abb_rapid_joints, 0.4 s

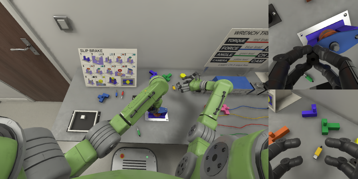R joints 35 -5 58 45 83 -105 46, 588 -315 119, 55 55 -62, 70 -71 0, 39, tips 19 -28 130, 18 27 130, -18 28 130, -18 -27 131. L joints -43 -17 88 31 45 -126 153, 390 -98 103, -1 -1 -100, -42 -91 1, 0, tips 19 7 147, 18 -10 147, -18 -8 148, -18 9 147. Torso joints 727. Base. Head 2 57. Camera 103 0 761, 55 2 -84, 4 -100 0
T_ROB_R: MoveAbsJ [34.8,-5.4,57.9,45.2,83.4,-104.8,45.6], vmax, fine, tool0;
T_ROB_R: g_MoveTo 39.5;
T_ROB_R: Set_thumb [18.8,-28.1,130.3];
T_ROB_R: Set_index [18.4,27.4,130.0];
T_ROB_R: Set_middle [-18.4,28.1,130.1];
T_ROB_R: Set_ring [-18.4,-27.4,130.5];
T_ROB_L: MoveAbsJ [-43.4,-17.5,88.0,30.8,45.1,-126.4,153.1], vmax, fine, tool0;
T_ROB_L: g_MoveTo 0.3;
T_ROB_L: Set_thumb [18.7,6.7,147.4];
T_ROB_L: Set_index [18.4,-9.6,147.4];
T_ROB_L: Set_middle [-18.4,-8.5,147.6];
T_ROB_L: Set_ring [-18.4,8.6,147.5];
Set_torso [727.1];
Set_base [0.0,0.0,0.0];
Set_head [2.0,56.8];

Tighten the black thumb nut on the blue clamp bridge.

T_ROB_R: g_MoveTo 39.6;
T_ROB_R: Set_index [18.4,27.0,129.7];
T_ROB_R: Set_middle [-18.4,28.4,130.2];
T_ROB_R: Set_ring [-18.4,-27.3,130.7];
T_ROB_L: MoveAbsJ [-43.4,-17.1,86.8,32.1,45.8,-127.5,143.0], vmax, fine, tool0;
T_ROB_L: g_MoveTo 0.0;
T_ROB_L: Set_thumb [18.8,-6.3,141.0];
T_ROB_L: Set_index [18.4,10.4,137.9];
T_ROB_L: Set_middle [-18.4,10.8,137.9];
T_ROB_L: Set_ring [-18.4,-10.9,137.7];
